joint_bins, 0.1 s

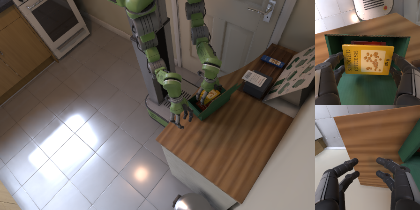R joints 28 -19 50 101 56 -142 -60, 440 -390 934, 33 -17 -93, 7 98 -16, 42, tips 18 -29 146, 18 29 147, -18 29 147, -18 -29 147. L joints -45 15 47 50 120 147 61, 441 -156 896, 0 0 -100, 24 97 0, 110, tips 18 64 147, 18 -62 147, -18 -63 147, -18 63 147. Torso joints 690. Base. Camera 773 -762 1962, -42 31 -85, 75 64 -14

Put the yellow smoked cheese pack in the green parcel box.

128 128 128 128 128 128 128 84 128 128 128 128 128 128 128 128 128 128 128 128 128 129 118 134 136 118 135 193 128 128 128 128 128 128 128 128 128 128 128 128 128 128 128 128
